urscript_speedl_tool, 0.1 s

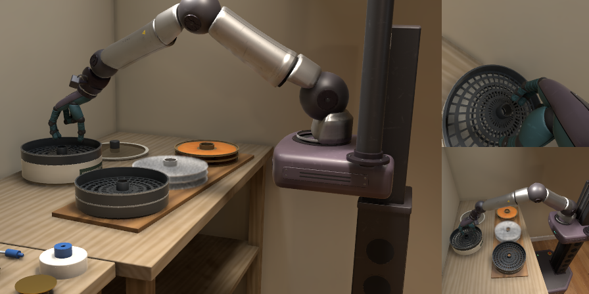R -417 367 1603, 0 100 1, -94 -1 35, 62, tips 15 8 125, 24 85 126, 6 85 126, -10 40 63, -22 40 55. Base. Camera 1344, 1 24 97, 100 -2 0

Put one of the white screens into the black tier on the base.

speedl(in_tool([-0.052, -0.221, 0.004, 0.01, 0.04, 0.05]), a=5)
rq_move(88)
set_thumb([0.000, 0.000, 0.000])
set_index([0.000, 0.000, 0.000])
set_middle([0.000, 0.000, 0.000])
set_ring([0.001, 0.001, 0.013])
set_little([0.000, 0.000, 0.000])
set_base([0.000, 0.000, 0.00])
